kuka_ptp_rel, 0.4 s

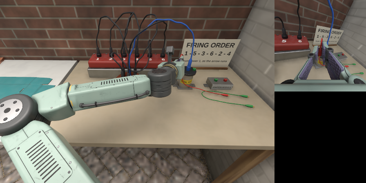R joints -61 99 78 134 -31 -50 88, 778 -146 1029, 89 -42 -19, -37 -89 25, 11. Torso joints 569. Base. Camera 241 5 1308, 76 4 -64, 6 -100 0

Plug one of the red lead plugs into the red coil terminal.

PTP_REL {A1 4.24, A2 -2.68, A3 6.42, A4 -9.90, A5 11.62, A6 15.61, A7 9.12}
GRIP(0.0)
